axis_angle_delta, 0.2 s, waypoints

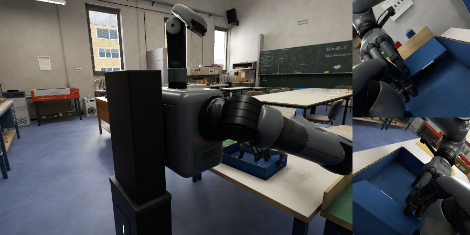R 584 -63 860, -2 16 -99, -7 98 16, 47, tips 13 5 124, 25 66 125, 6 72 119, -14 68 121. L 580 34 831, 3 -38 -92, -6 92 -38, 88, tips 17 36 107, 25 -68 125, 6 -68 124, -14 -68 121. Base. Camera -327 -502 1292, 58 79 -22, 80 -60 -2

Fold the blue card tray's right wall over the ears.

right position: 0.1 0.1 -0.8; rotation: -0.99 -0.11 0.00 5.3; gripper: 4.9; thumb: 0.0 0.2 -0.1; index: 0.1 0.7 -0.1; middle: 0.0 0.0 0.1; ring: 0.0 0.0 0.0
left position: 0.0 -0.2 -0.3; rotation: -0.99 0.15 -0.01 1.1; gripper: 8.6; thumb: 0.0 -0.2 0.2; index: 0.0 0.0 0.0; middle: 0.0 0.0 0.1; ring: 0.0 0.0 0.0
base: 0.0 0.0 0.0
